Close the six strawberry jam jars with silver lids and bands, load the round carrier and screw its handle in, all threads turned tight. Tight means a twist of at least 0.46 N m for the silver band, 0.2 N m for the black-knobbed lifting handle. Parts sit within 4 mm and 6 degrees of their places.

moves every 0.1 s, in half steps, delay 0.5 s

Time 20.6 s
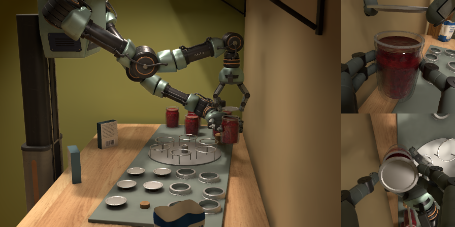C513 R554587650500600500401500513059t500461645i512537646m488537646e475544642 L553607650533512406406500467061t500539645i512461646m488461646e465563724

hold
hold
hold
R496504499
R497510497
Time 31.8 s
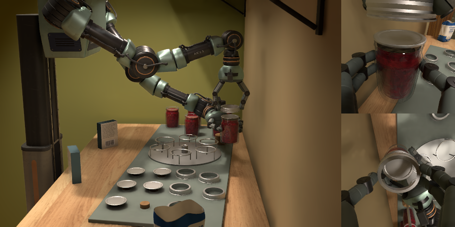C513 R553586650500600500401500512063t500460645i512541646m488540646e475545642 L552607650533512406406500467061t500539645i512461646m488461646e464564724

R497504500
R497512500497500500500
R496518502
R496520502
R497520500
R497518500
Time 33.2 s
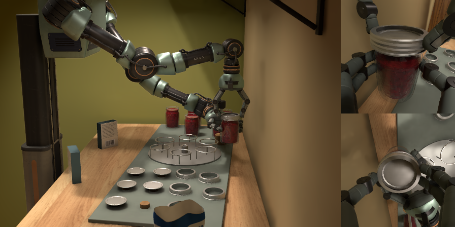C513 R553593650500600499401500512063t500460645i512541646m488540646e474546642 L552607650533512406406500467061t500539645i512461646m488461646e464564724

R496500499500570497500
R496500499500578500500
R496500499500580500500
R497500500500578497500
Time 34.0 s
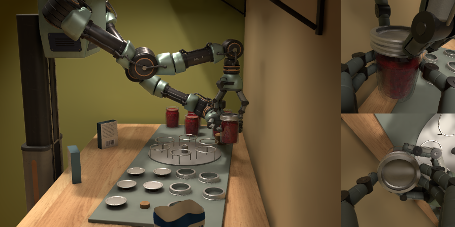C513 R553593650500600499431501573063t500460645i512540646m488540646e474545642 L552607650533512406406500467061t500539645i512461646m488461646e464564724

R496500499500580497500
R496500499498580499500
R496500499500580500500
R497498500501580498500
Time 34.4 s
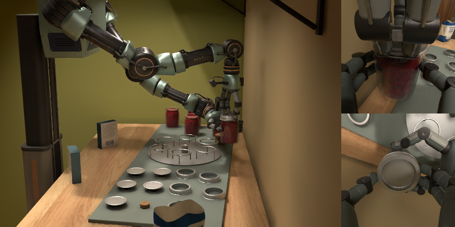C513 R553593649500600499483501599063t500460645i512540646m488540646e474545642 L552607650533512406406500467061t500539645i512461646m488461646e464564724

R497500500500578497500
R494500500498578499500
R494498500500580500500
R496498502501580498500
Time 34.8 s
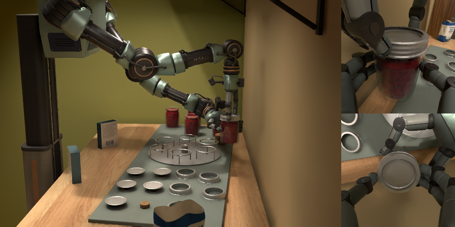C513 R553594649500600499542501591063t500459645i512540646m488540646e474546642 L552607650533512406406500467061t500539645i512461646m488461646e464564724

R497500500498580499500
R496500502500580500500
R496500502501578498500
R494500500500580497500
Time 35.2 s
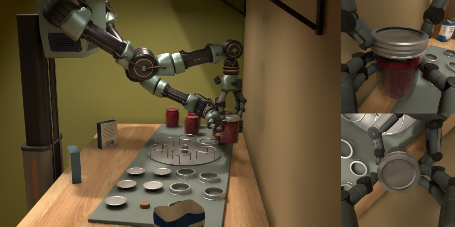C513 R553594649500600499585501552063t500459645i512540646m488540646e474546642 L552607650533512406406500467061t500539645i512461646m488461646e464564724

R496500502500578500500
R496500502500578500500
R497500500500580500500
R496500502500580500500
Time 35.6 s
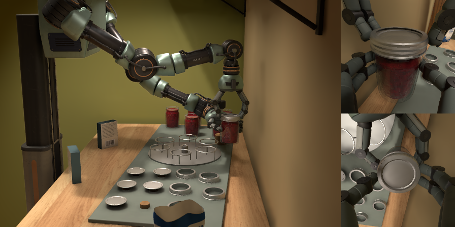C513 R553594649500600499600500496063t500459645i512540646m488539646e474547642 L552607650533512406406500467061t500539645i512460646m488461646e464564724

R496498502498580499500
R496500502500578497500
R497500500501578498500
R497500500501580498500
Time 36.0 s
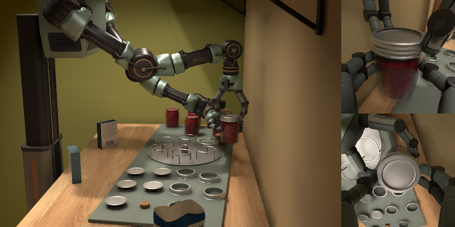C513 R553594649500600499581499441063t500459645i512540646m488539646e473547642 L552607650533512406406500467061t500539645i512460646m488461646e464564724

R499498502500578500500
R499500502500580500500
R499500502498576499500
R497498500500572497500
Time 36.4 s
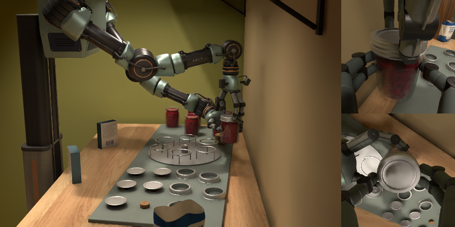C513 R553594650500600499533499406063t500459645i512540646m488540646e473547642 L552607650533512406406500467061t500539645i512460646m488461646e464564724

R497498500500562497500
R497500500500550500500
R497500500500540500500
R497498500501536498500
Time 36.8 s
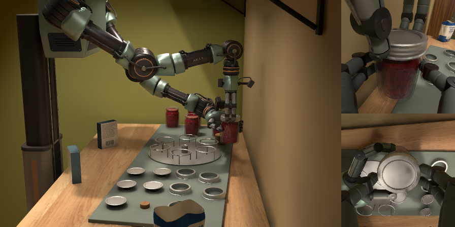C513 R553594650500600499476499403063t500459645i512540646m488540646e474546642 L552607650533512406406500467061t500539645i512460646m488461646e464564724

R497498500500534500500
R497500500500536500500 Lt500465490i500532492m500532492
R497498500500498500500 L496496502500500500500
hold
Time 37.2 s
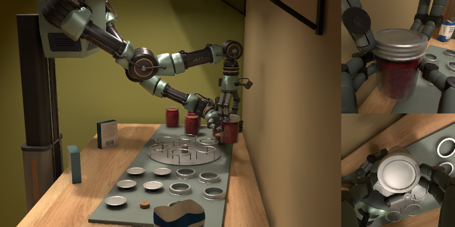C513 R553594650500600499443499418064t500460645i512540646m488540646e474546642 L552607650533512406406500467061t500539645i512460647m488460647e464564724

hold
R496498499
hold
Rt500530493i500475495m500476495 Lt500468492i500529493m500529493
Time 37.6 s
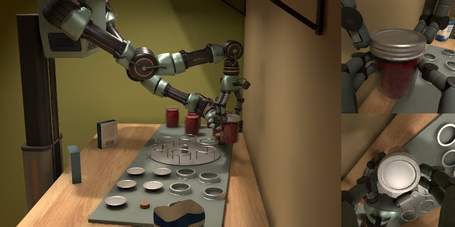C513 R553594650500600499431499428064t500460645i512541646m488540646e474546642 L552607650530512405405500470061t500537645i512459647m488459647e466563724

Rt500536489i500470493m500471493 Lt500485498i500514498m500514498
R497496500t500537489m500470493 L497494500t500501500i500499500m500499500
R497494500 Lt500502500i500498500m500498500
R497494500 L494492500t500502500i500497500m500497500
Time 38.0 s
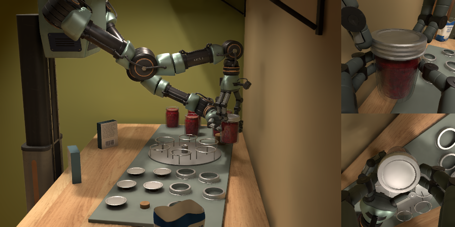C513 R553594650500600499433499426064t500460645i512541646m488540646e474546642 L552607650531512406405500469061t500538645i512460647m488460647e465563724

R498496490500498500500 L492496509t500503500i500497500m500497500
R500498476500490500500 L488500524t500508500i500493500m500493500
R498498448501478498500 L475504547500498500500i500495500m500495500
R491496421501468498500 L461504570500496500500i500498500m500498500
R482496405500462500500 L447504586498494499500
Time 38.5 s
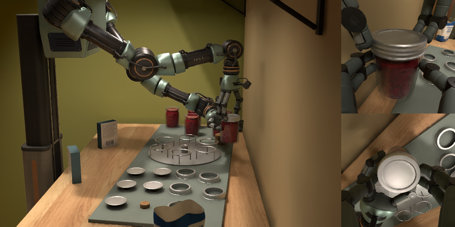C513 R553594650500600499433499426063t500460645i512540646m488540646e474546642 L552607650531512406405500469067t500541645i512457647m488457647e465564724

R472498397500460500500 L436506596498492499500
R468500393500460500500 L429508600498490499500
R465502396502460501500 L428508599498488499500
R465504396502460501500 L428510599498484499500
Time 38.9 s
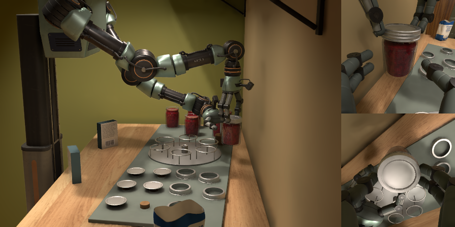C513 R553594642500600499442500419063t500460645i512540646m488539646e474547639 L549608657532512406405500468078t500547645i512452647m488452647e459568726

R465506396500460500500 L428510599498482499500
R465508396500460500500 L426508598498480499500
R462508396500460500500 L425508599497478500500
R461508401500462500500 L428506596497476500500
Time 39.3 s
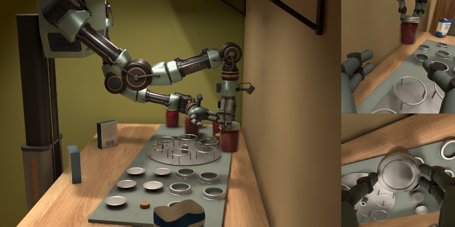C513 R547594617500600500472500404063t500460645i512540646m488539646e469555622 L534610681540512409408500460079t500549645i512452647m488452647e434579741

R462510396500460500500 L425508599500474500500
R462514396500458500500 L425508599500472500500
R463516402498458499500 L431506596498470499500
R466522408498460499500 L436506596500470500500
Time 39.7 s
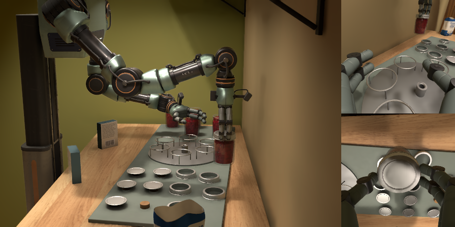C513 R540597594500600501502501400063t500460645i512540646m488539646e463557606 L519612702553511416415500447079t500549645i512452647m488452647e412579756

R468526412500460500500 L438508594500470500500
R472536426500462500500 L442508595500470500500
R479542450498466499500 L449506593500470500500
R486544470498474499500 L451508600500470500500
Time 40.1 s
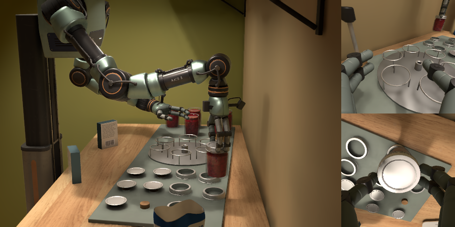C513 R533600574500600501529501404063t500460645i512540646m488539646e458557594 L505613721567512426426500433079t500549645i512452647m488452647e396573769

R494540489500484500500 L454508606498472499500
R498530499500492500500 L463510611500472497500
R499518502 L473510617500472497500
R499508502 L482512616498474499500
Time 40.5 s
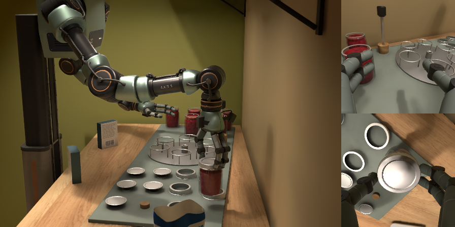C513 R526608556500600501557501418063t500460645i512540646m488539646e451554583 L491615744582513445444500417079t500549645i512452647m488452647e381558784

L492514607498478499500
L502514589501484498500
L512516569501488498500
L514516541498492499500
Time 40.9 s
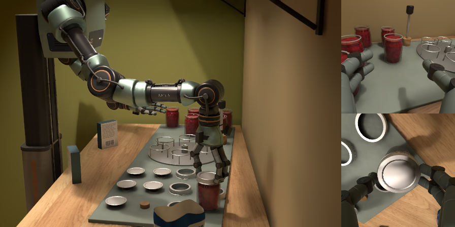C513 R526615554500600501563501423063t500460645i512540646m488539646e452555583 L484617765591513460459500409079t500549645i512452647m488452647e378551791

L514512517
L507506504
L502502501501498498500
L497500500
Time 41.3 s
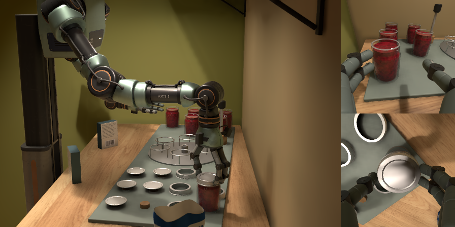C513 R526616554500600500563500423063t500460645i512540646m488539646e452555583 L484620788595513473473500404079t500549645i512452647m488452647e383548798

hold
hold
hold
hold
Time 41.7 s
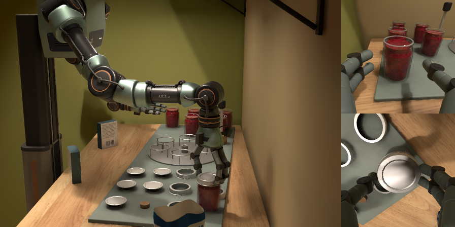C513 R526616554500600500563500423063t500460645i512540646m488539646e452555583 L486622790596512474474500403079t500549645i512452647m488452647e385550796

L500500500
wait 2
R497498500500496500500t500534491i500472494m500473494 L505502497
R497496500500494500500t500516498i500487499m500487499 L514506493
R497488500500498500500t500499500i500501500m500501500 L523510491500498500500
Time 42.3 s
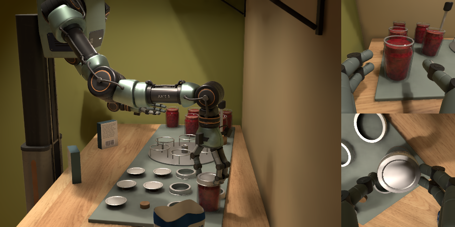C513 R526616554500600500563500423063t500460645i512540646m488539646e452555583 L486623791596512475475500403079t500549645i512452647m488452647e385551796

R497478500500502500500t500498500i500502500m500502500 L529512491
R495470503500492500500t500497500i500503500m500503500 L533512492
R489468509500478500500t500497500i500503500m500503500 L533514492
R472474523500462500500i500502500 L531512492
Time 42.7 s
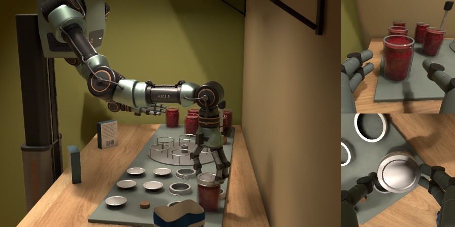C513 R526616554500600500565500424063t500460645i512540646m488540646e452555583 L487623790596512475475500403079t500549645i512452647m488452647e385552795

R453484539500448500500 L525512492
R436498553500438500500 L517508496
R424510564500432500500 L508502497
R417520569500430500500 L504500498
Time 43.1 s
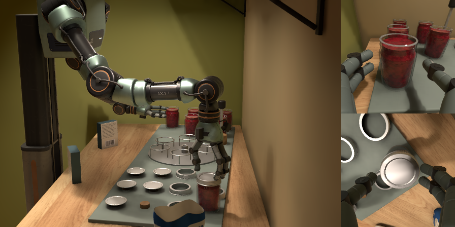C513 R525611555500600500570500429070t500456645i512544647m488543647e450555582 L495627788596512476476500403079t500549645i512452647m488452647e390558791

R417528569502430501500
R420540568502428501500
R421548567502426501500
R429548558502434501500
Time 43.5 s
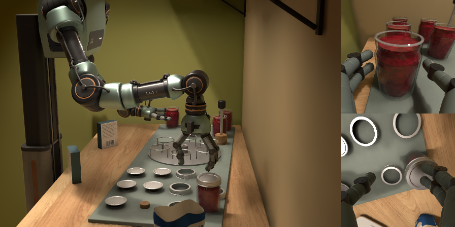C513 R512610566500600499594500467073t500455645i512544647m488544647e434563581 L500629787596512476476500403079t500549645i512452647m488452647e393561789

R438548550502440501500
R455544537502448501500
R469538524500456500500
R484526513500470500500
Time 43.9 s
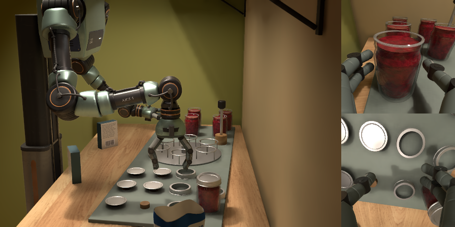C513 R495619581500600499598500521073t500455645i512544647m488544647e416569583 L500629787596512476476500403079t500549645i512452647m488452647e393562789

R493518505502482501500 L498498499
hold
R498500499500498500500
hold
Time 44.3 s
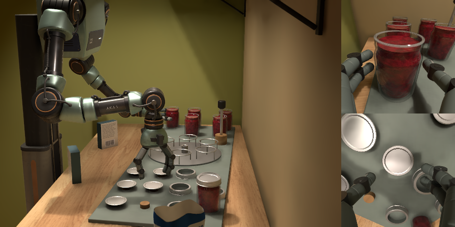C513 R485628589500600500582500558073t500455645i512544647m488544647e405572589 L500629787596512476476500403079t500549645i512452647m488452647e393562789

hold
R500506500 Lt500494501i500503500m500503500
R502514501 L499498502i500504500m500504500
R503520503500500497500 Li500504500m500504500
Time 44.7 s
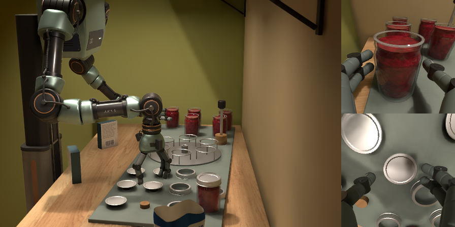C513 R484631590500600500577500564073t500455645i512544647m488544647e404573591 L500629787596512476476500403079t500549645i512452647m488452647e393562789

R502522501 Lt500496500i500504500m500504500
R497520500 Lt500496500i500505500m500505500
R497514500 Lm500505500
Lt500501500i500505500m500505500
R500500500 Lt500494499i500504499
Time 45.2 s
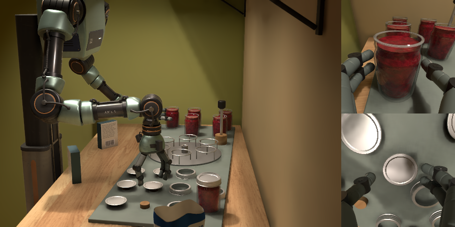C513 R484633590500600500577500564073t500455645i512544647m488544647e405573592 L500629787596512476476500403072t500544646i512455647m488455647e393562789

Lt500479496i500515498m500514498
Lt500465490i500523495m500524495
Lt500463488i500527494m500528494
Lt500462487i500530493m500530493
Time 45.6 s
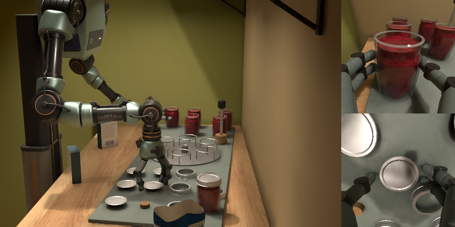C513 R484637590501600500577500564073t500455645i512544647m488544647e404574594 L500629787596512476476500403066t500542646i512459647m488458647e393562789

Rt500505500i500495500m500495500 Lt500463488
R498498499
Rt500505500i500495500m500495500
Rt500505500i500495500m500495500
Rt500505500i500495500m500495500
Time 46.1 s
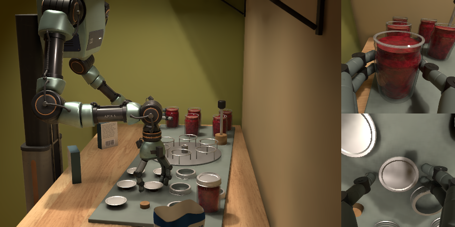C513 R484637590501600500577500564073t500455645i512544647m488544647e405574594 L500629787596512476476500403061t500539645i512460646m488460647e393562789

Rt500505500i500495500m500495500
Rt500501500i500499500m500499500
Rt500503500i500498500m500498500
hold
Rt500504500
hold
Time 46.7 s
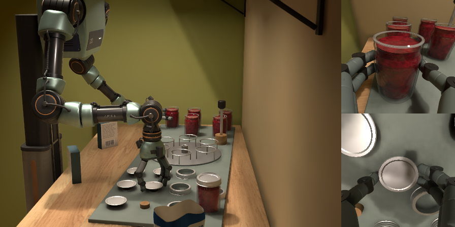C513 R484637590501600500577500564059t500461646i512538647m488537647e405574594 L500629787596512476476500403061t500538645i512460646m488460647e393562789

hold
R499490502500494500500 L497484497
R502478501500486500500 L497468492500502500500
R513462506500474500500 L498450469500510500500
R525450514500464500500 L497438445500518500500
R541446522500456500500 L497444421500526500500
R553448530500452500500 L499458406500530500500
R561450534498452499500 L504472400498532499500
R564454536498454499500 L508480399498532499500
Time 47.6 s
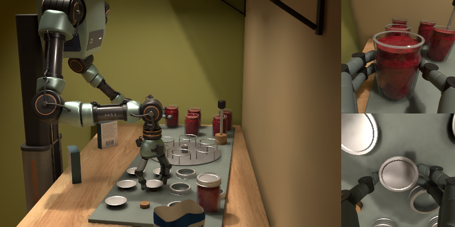C513 R485634591501600500572500570059t500461646i512538647m488537647e406574593 L500625785596512475475500403061t500538645i512460646m488460647e390557792

R564456536498456499500 L512484400500532500500
R562458538500456497500 L515488402500532500500
R561458539500456497500 L521490402500532500500
R561458539498456499500 L525492403500532500500
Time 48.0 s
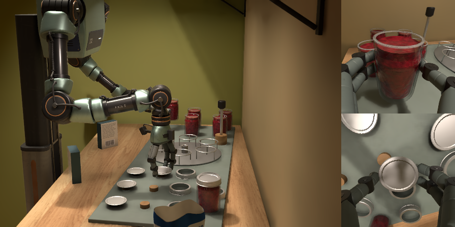C513 R495622596501600500545500589059t500461646i512538647m488537647e418576600 L499614767589513457456500410061t500538645i512460646m488460647e388555794

R563456544497454497500 L532494401498532499500
R560458544498454496500 L538496401500530500500
R557458544498456496500 L539496402500528500500
R555458547498456499500 L542498402500526500500
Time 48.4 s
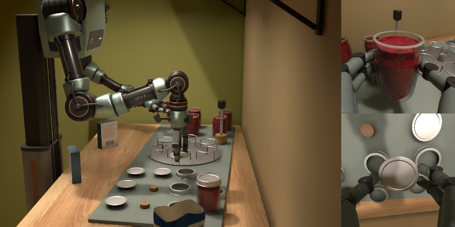C513 R509613605503600500513500599059t500461646i512538647m488537647e433576611 L502612745577512438437500422061t500538645i512460646m488460647e391563786

R553456551498452499500 L548496399500526500500
R552456553498452499500 L552496403500524500500
R552458556497452500500 L554496404500522500500
R550460559497450500500 L552496405502520501500
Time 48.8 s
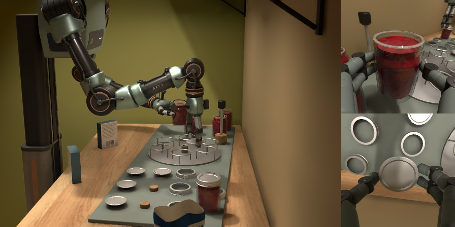C513 R523604614505600499478502598059t500461646i512538647m488537647e447572621 L510611724562511422422500438061t500538645i512460646m488460647e402573772

R546464560499448502500 L554494407502516501500
R542466562497448503500 L554494409501514498500
R539470562497448503500 L554492409501510498500
R536476560500450503500 L556490408502508501500
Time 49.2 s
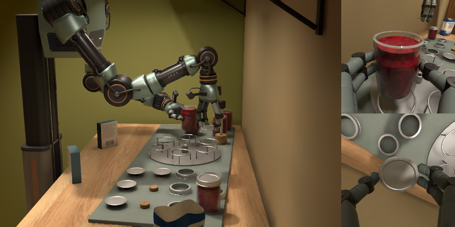C513 R534596624505600500450503586059t500461646i512538647m488537647e456566628 L519611705548511413413500451061t500538645i512460646m488460647e415579759

R528486550500454503500 L554490409
R520494538500458503500 L554490412502502501500
R512500526502464501500 L548490417
R505504515500470500500 L541488427
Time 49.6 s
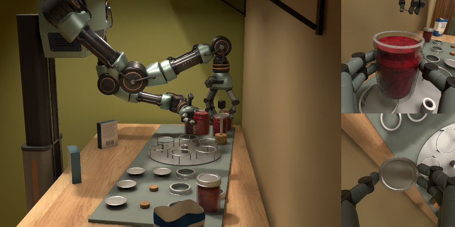C513 R546588639503600499418503557059t500461646i512538647m488537647e469553639 L532610682536511407407501464061t500538645i512460646m488460647e437579741

R501506508500480500500 L531492445
R497502503500488500500 L523492461
L514494475
L506494487
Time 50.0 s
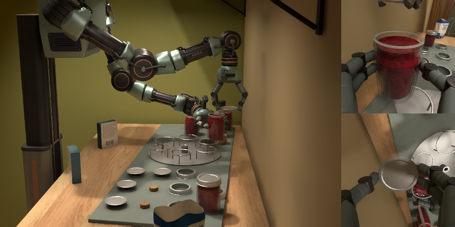C513 R552586648501600499404501530059t500461646i512538647m488537647e474546642 L543609665533511406406500467061t500538645i512460646m488460647e450574731

L501496496
hold
R497498500
hold
